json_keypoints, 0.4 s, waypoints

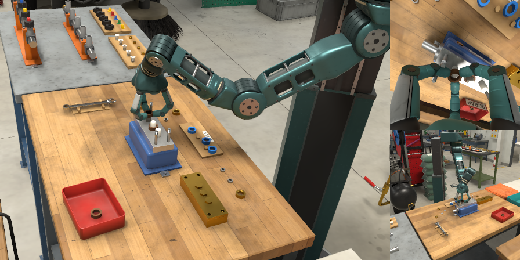R 141 -536 102, 0 0 -100, 82 57 0, 21, tips 0 -19 135, 16 9 136, -17 10 136. Base. Camera 1231 -281 807, -83 -9 -55, -17 98 9
{"arm": {"points": [141.1, -536.3, 222.5, 124.5, -547.4, 102.4, 157.9, -524.2, 102.5], "thumb": [0.0, -18.8, 135.4], "index": [15.5, 9.0, 136.2], "middle": [-16.7, 9.6, 136.4]}, "base": [0.0, 0.0, 0.000]}

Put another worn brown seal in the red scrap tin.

{"arm": {"points": [141.1, -535.8, 244.5, 130.3, -543.5, 124.5, 152.1, -528.1, 124.5], "thumb": [0.0, 1.5, 119.0], "index": [-11.5, -7.0, 106.8], "middle": [12.2, -6.3, 106.8]}, "base": [-0.3, 0.0, 0.001]}
